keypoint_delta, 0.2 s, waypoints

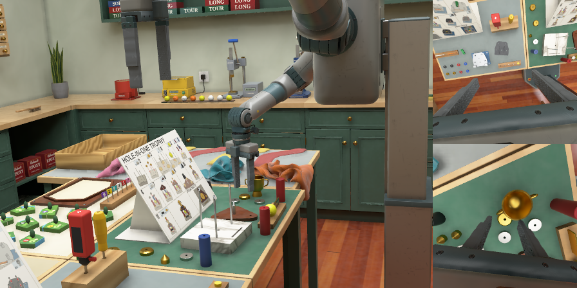R 66 595 1908, 0 100 0, 65 0 -76, 62. L -144 107 1148, 0 100 0, 34 0 94, 128. Base. Camera 642, -1 22 98, 100 6 0

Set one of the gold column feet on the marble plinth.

R500528500500500500500500500 L500500500500500501501500501 B500500500
